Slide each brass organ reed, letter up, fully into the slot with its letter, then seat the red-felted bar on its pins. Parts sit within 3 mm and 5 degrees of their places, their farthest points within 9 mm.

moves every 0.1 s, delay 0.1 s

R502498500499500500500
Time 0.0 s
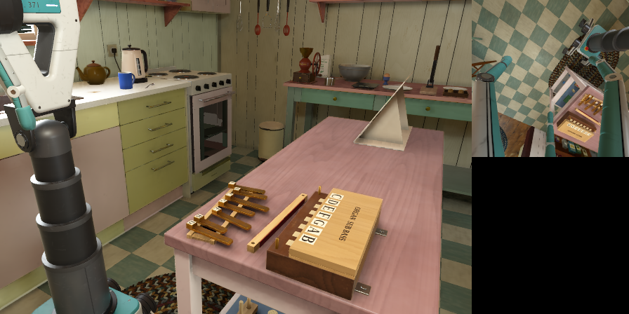C521 R418523340498600503543498590175t500404700i583548700m417548700e336451331

B500504500
B501514500
R503495500499501499500 B502528500
B502542500
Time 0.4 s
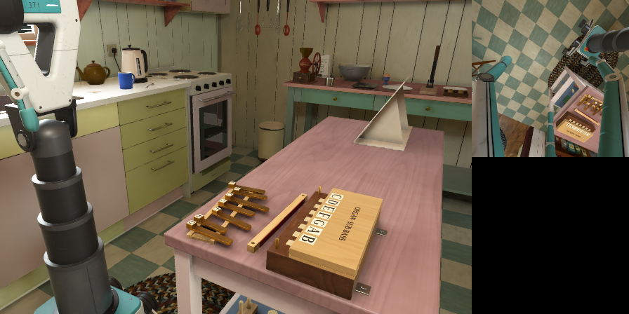C521 R419523341499600502544498590175t500404700i583548700m417548700e338450336

B502556504
R513498496 B498569512
B496572509
R508492496 B501565502
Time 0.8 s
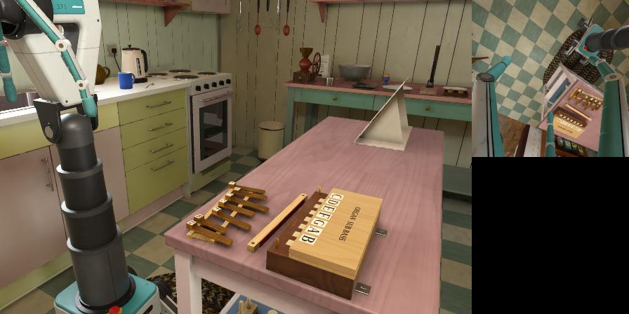C521 R435523367499600503543497590175t500404700i583548700m417548700e354448358

R496492489 B505555498
B506543497
R490507481 B506535496
R487506490 B504522498
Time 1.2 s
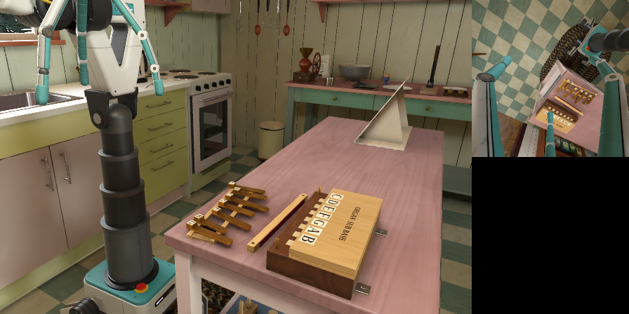C521 R447520385498600500544500590175t500404700i583548700m417548700e358459375

R490506496501500499500 B502509499
R495507497
hold
R496503501
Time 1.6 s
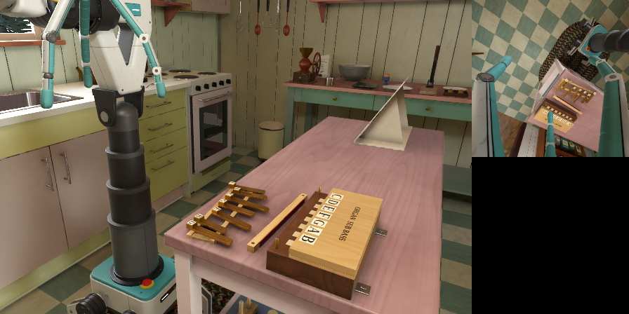C521 R446522384499600502544499590175t500404700i583548700m417548700e358462376

R499500505
hold
hold
hold
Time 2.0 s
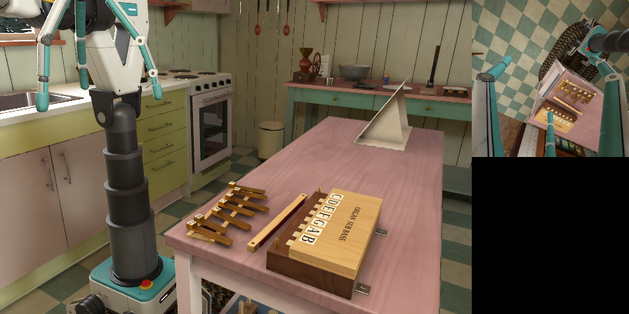C521 R446522385499600501544499590175t500404700i583548700m417548700e359461377

hold
hold
hold
hold
